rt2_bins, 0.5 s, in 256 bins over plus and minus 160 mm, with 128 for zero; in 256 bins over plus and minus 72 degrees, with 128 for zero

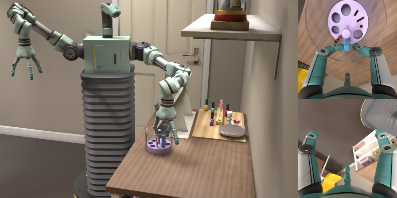R 355 -383 328, 0 0 -100, 0 100 0, 142, tips 0 -82 147, 71 41 147, -71 41 147. L 613 327 97, 2 -5 -100, -85 52 -5, 80, tips 0 23 147, 16 -10 147, -89 -51 135. Base. Camera 1986 242 730, -95 1 -31, 0 100 1

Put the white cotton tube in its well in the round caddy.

0 128 128 128 128 128 128 0 128 128 128 128 128 128 128 128 128 121 152 171 128 128 122 112 128 128 128 128 128 128 128 128 128 128 128 128
